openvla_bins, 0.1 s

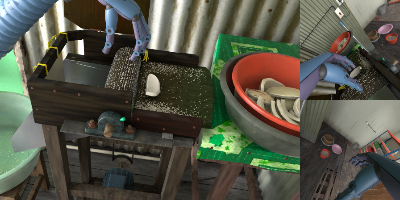R -208 372 56, -11 74 66, 91 35 -23, 116, tips 15 -27 139, 23 111 142, 6 111 142, -11 111 137. L -75 -126 694, -10 74 67, -99 -14 0, 57, tips 14 -7 146, 27 -78 148, 6 -81 147, -11 -81 143. Camera 1482, 11 -74 -66

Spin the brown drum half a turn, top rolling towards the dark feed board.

128 128 128 128 128 128 255 128 128 128 128 128 128 128 128 128 128 128 128 123 125 122 128 128 128 255 128 127 128 125 126 128 128 128 128 128 128 128
